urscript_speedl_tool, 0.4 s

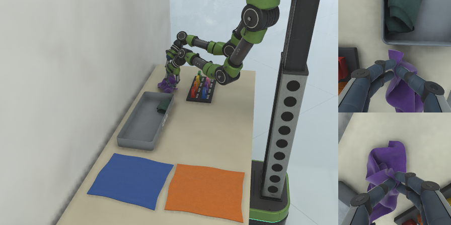R -27 969 1967, -14 99 -9, 82 17 55, 0, tips 0 -6 147, 12 8 148, -12 9 148. L -20 981 1790, -9 100 3, -95 -9 28, 0, tips 0 11 146, 12 -6 148, -12 -7 148. Base. Camera 1080, -2 55 83, 100 4 0

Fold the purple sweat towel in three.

speedl(in_tool([-0.013, -0.004, -0.095, 0.10, 0.02, 0.16]), a=5) # right
rq_move(255) # right
set_thumb([0.000, 0.000, 0.000]) # right
set_index([0.000, 0.000, 0.000]) # right
set_middle([0.000, 0.000, 0.000]) # right
speedl(in_tool([0.012, 0.006, -0.103, -0.10, 0.02, -0.09]), a=5) # left
rq_move(255) # left
set_thumb([0.000, 0.000, 0.000]) # left
set_index([0.000, 0.000, 0.000]) # left
set_middle([0.000, 0.000, 0.000]) # left
set_base([0.000, 0.000, 0.000])
